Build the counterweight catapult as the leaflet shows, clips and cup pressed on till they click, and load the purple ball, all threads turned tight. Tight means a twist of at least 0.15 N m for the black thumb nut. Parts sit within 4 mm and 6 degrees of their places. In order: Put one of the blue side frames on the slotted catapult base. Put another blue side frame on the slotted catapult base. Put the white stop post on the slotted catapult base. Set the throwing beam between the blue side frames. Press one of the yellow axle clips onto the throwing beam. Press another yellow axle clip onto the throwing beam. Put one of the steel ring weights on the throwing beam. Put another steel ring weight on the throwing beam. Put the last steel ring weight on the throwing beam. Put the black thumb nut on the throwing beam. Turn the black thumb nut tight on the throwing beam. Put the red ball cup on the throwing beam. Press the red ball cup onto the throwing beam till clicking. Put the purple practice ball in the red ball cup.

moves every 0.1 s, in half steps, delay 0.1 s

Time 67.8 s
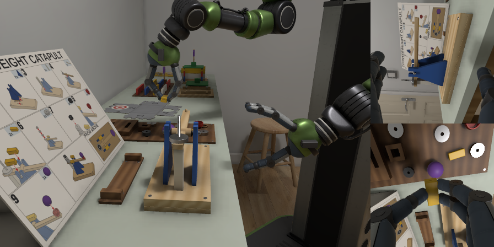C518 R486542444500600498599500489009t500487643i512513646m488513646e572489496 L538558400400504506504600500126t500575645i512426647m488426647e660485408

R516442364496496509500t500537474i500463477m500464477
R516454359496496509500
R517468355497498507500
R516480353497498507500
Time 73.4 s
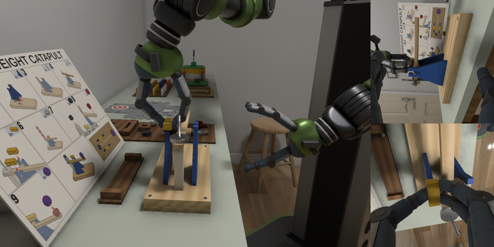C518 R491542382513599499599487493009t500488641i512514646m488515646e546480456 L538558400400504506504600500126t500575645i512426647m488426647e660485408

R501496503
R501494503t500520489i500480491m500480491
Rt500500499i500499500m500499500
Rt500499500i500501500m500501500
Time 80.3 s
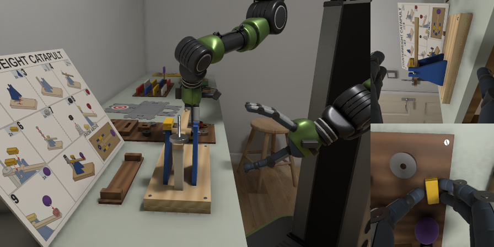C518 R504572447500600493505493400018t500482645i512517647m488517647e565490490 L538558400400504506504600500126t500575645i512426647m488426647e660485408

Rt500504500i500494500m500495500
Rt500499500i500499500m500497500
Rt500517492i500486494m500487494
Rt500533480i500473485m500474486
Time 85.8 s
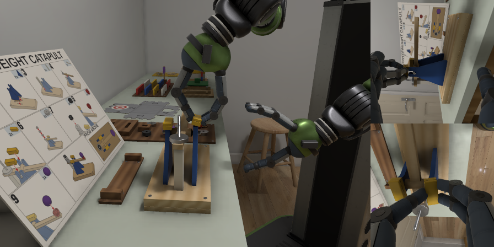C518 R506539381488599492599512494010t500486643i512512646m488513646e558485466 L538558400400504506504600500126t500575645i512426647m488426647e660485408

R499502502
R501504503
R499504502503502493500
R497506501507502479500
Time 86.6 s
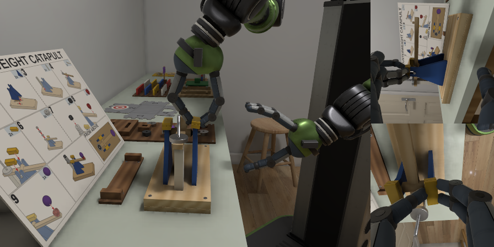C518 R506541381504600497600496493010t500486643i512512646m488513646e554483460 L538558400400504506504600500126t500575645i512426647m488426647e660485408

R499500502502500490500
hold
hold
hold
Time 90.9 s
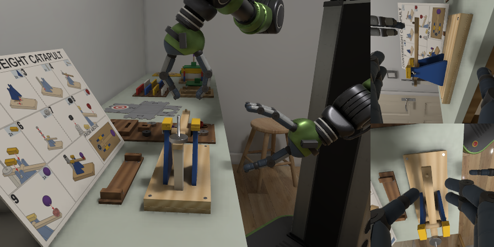C518 R501534418507600499600493493037t500473645i512526646m488526647e564489487 L538558400400504507504600500126t500575645i512426647m488426647e660485408

R513538640502500505500
R531556628501500507500
R546570617501500507500
R559582607501500507500
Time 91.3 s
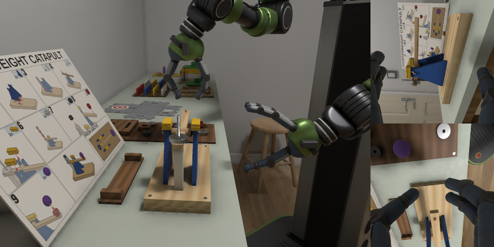C518 R504542439504600500600496493037t500472645i512526646m488526647e576489502 L538558400400504506504600500126t500575645i512426647m488426647e660485408

R563588598501498507500
R555592582
R543590563500500504500
R525576539
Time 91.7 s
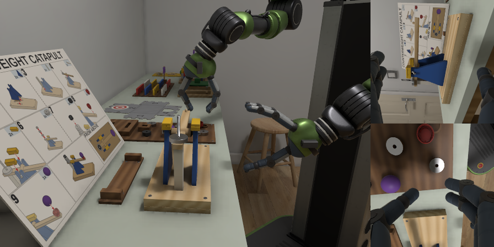C518 R512556453501600500600499493037t500472645i512526646m488526647e587485513 L538558400400504506504600500126t500575645i512426647m488426647e660485408

R515560521
R506538507
hold
hold
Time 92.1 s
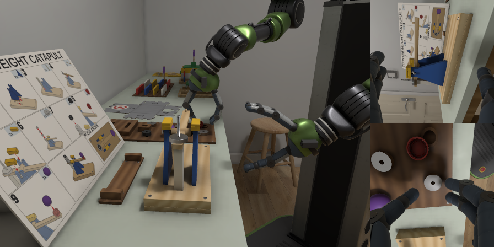C518 R514564455500600500600500493037t500472645i512526646m488526647e588485514 L538558400400504506504600500126t500575645i512426647m488426647e660485408

hold
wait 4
R499500497
hold
hold
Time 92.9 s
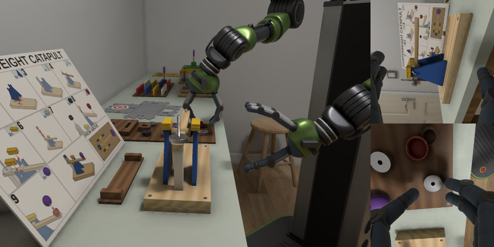C518 R514564455500600500600500493037t500472645i512526646m488526647e588485514 L538558400400504506504600500126t500575645i512426647m488426647e660485408

hold
hold
R502516501
R502534501
R502546501499498502500
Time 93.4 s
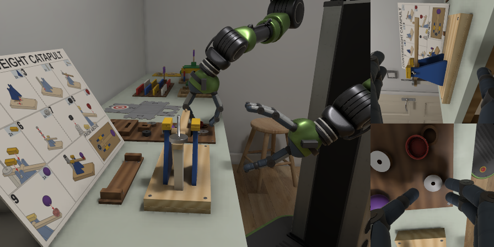C518 R514566455500600500600500493037t500472645i512526646m488526647e587485514 L538558400400504506504600500126t500575645i512426647m488426647e660485408

R502544501
R502532501
R502516501500500500500
hold
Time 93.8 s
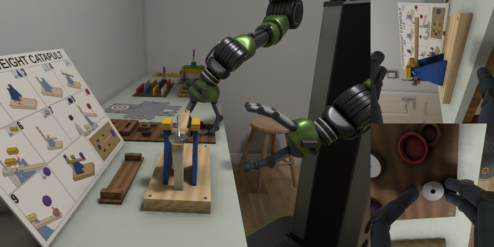C518 R514572455500600500600500494037t500472645i512526646m488526647e586485513 L538558400400504506504600500126t500575645i512426647m488426647e660485408

Rt500504500i500496500m500495500
Rt500505500
Ri500496500m500495500
Rt500505500i500496500m500495500
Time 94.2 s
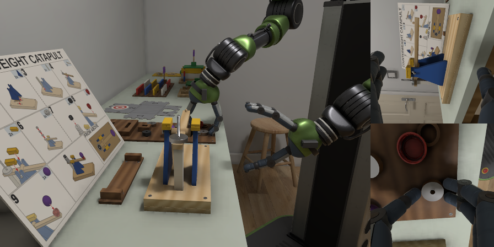C518 R514572455500600500600500494029t500476645i512523646m488523647e586485513 L538558400400504506504600500126t500575645i512426647m488426647e660485408

Rt500505500i500496500m500495500
Ri500496500m500495500
Rt500501500i500499500m500499500
Rt500504498i500497499m500497499
Rt500509497i500494498m500494498
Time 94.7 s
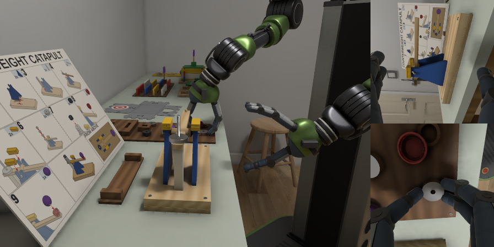C518 R514572455500600500600500494024t500479646i512521647m488520647e586485513 L538558400400504506504600500126t500575645i512426647m488426647e660485408

Rt500511496i500492497m500492497
hold
Ri500492498m500491498
hold
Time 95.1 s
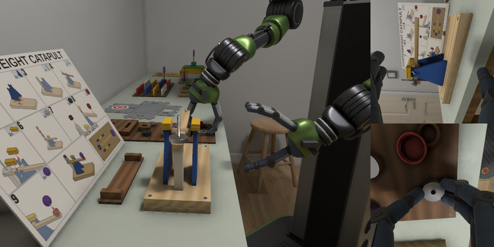C518 R514572455500600500600500494022t500480645i512520646m488519646e586485513 L538558400400504506504600500126t500575645i512426647m488426647e660485408

hold
R500482500m500492497
R500458500
R499426497
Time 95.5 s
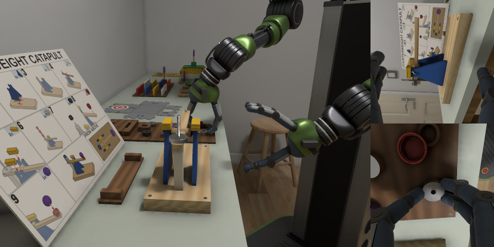C518 R514570455500600500600500494022t500480645i512520646m488519646e587485513 L538558400400504506504600500126t500575645i512426647m488426647e660485408

R499402491
R495390470
R489386443
R484390419
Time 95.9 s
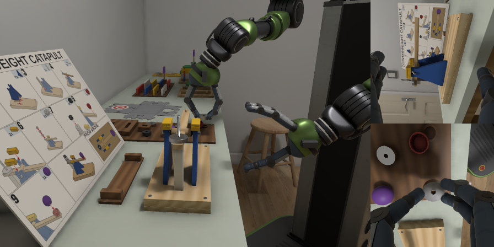C518 R513554451500600500600500494022t500480645i512520646m488519646e586485515 L538558400400504506504600500126t500575645i512426647m488426647e660485408

R482396403
R481404396
R478410391
R477420384
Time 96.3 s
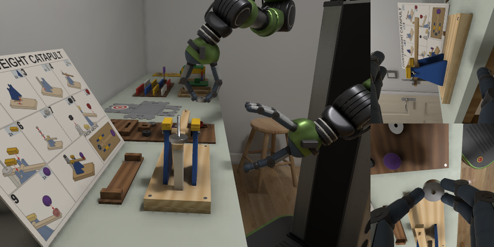C518 R510539436500600500600500494022t500480645i512520646m488519646e576488506 L538558400400504506504600500126t500575645i512426647m488426647e660485408

R478434378
R476452371
R474466365
R473476363
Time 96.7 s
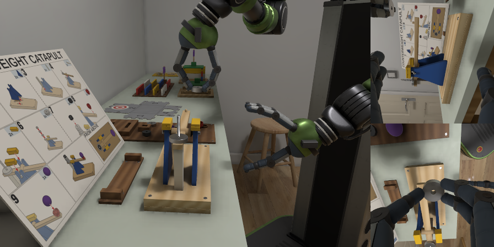C518 R506530416500600500600500494022t500480645i512520646m488519646e565490489 L538558400400504506504600500126t500575645i512426647m488426647e660485408

R472482360
R472484360
R472484360
R473484363
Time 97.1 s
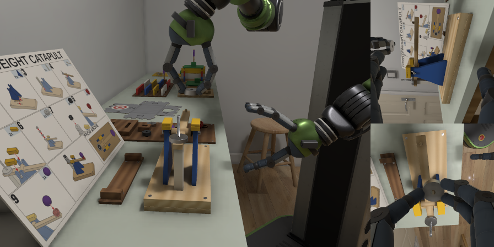C518 R502528393500600501600500494022t500480645i512520646m488519646e556486469 L538558400400504506504600500126t500575645i512426647m488426647e660485408

R474484365
R476490377
R479496396
R486510429
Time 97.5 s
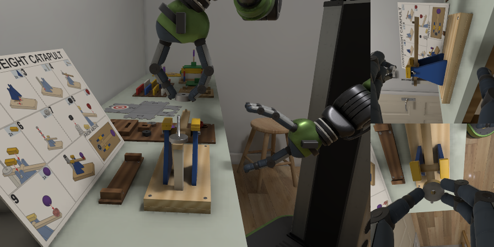C518 R498526373500600501600500493022t500480645i512520646m488519646e550478451 L538558400400504506504600500126t500575645i512426647m488426647e660485408

R493520460
R497520486
hold
R500504500i500491497
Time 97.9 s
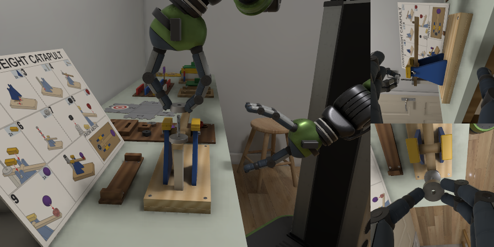C518 R497529368500600500600500494022t500480645i512520646m488519646e548475446 L538558400400504506504600500126t500575645i512426647m488426647e660485408

hold
hold
hold
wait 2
R502498505
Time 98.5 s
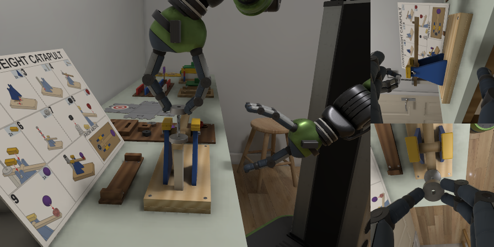C518 R497529368500600500600500494022t500480645i512520646m488519646e548475446 L538558400400504506504600500126t500575645i512426647m488426647e660485408

hold
hold
R500496504
hold
hold
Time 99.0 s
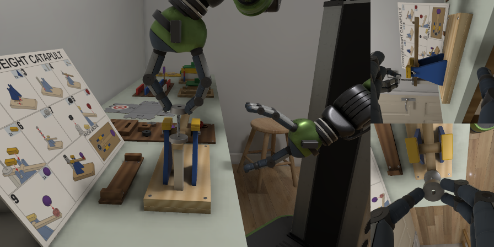C518 R497529368500600500600500494022t500480645i512520646m488519646e548476447 L538558400400504506504600500126t500575645i512426647m488426647e660485408

R501498503
hold
R500500500
R500502500
R498502499
R499506502
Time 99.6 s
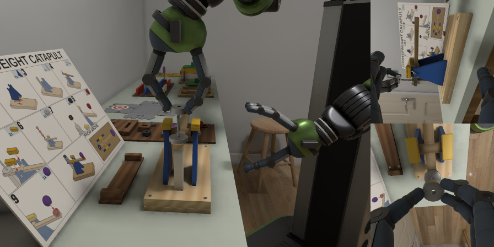C518 R497530368500600500600500494022t500480645i512520646m488519646e548475446 L538558400400504506504600500126t500575645i512426647m488426647e660485408

R499508502
R501512503
R501514503
R501514503
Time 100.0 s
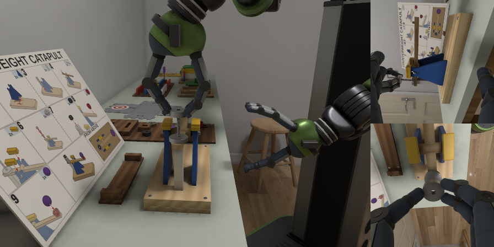C518 R497532368500600500600500494022t500480645i512520646m488519646e548475446 L538558400400504506504600500126t500575645i512426647m488426647e660485408

R501514503
R501514503
R501514503
R501514503
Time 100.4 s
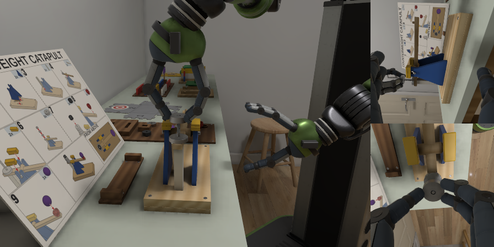C518 R497534368500600500600500493022t500480645i512520646m488519646e548475446 L538558400400504506504600500126t500575645i512426647m488426647e660485408

R501512503
R501514503
R501514503
R501514503
